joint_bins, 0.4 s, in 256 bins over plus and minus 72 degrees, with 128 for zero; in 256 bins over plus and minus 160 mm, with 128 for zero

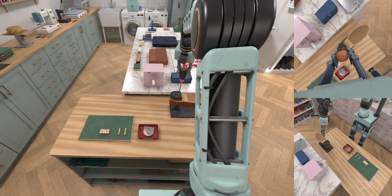R joints -8 28 -15 83 0 55 23, 634 -62 348, 25 -14 -96, -46 -89 1, 32. Torso joints 446. Base. Camera 2 136 766, 72 1 -69, 2 -100 0

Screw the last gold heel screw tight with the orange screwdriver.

157 127 154 128 140 129 34 0 128 128 128 128
